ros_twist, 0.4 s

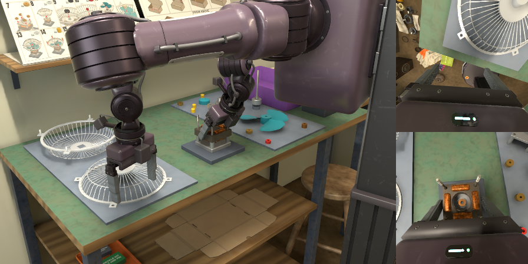R 425 -111 71, 53 -14 -84, -25 -97 0, 93. L 379 299 92, 0 0 -100, 0 -100 0, 110. Base. Camera -218 866 589, 54 -74 -41, -81 -58 -1

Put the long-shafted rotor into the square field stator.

right_twist: {linear: {x: 0.016, y: -0.011, z: 0.143}, angular: {x: 0.01, y: 0.03, z: 0.00}}
right_gripper: {position: 0.053}
left_twist: {linear: {x: 0.000, y: 0.000, z: 0.000}, angular: {x: 0.00, y: 0.00, z: 0.00}}
left_gripper: {position: 0.110}
cmd_vel: {linear: {x: 0.000, y: 0.000}, angular: {z: 0.000}}
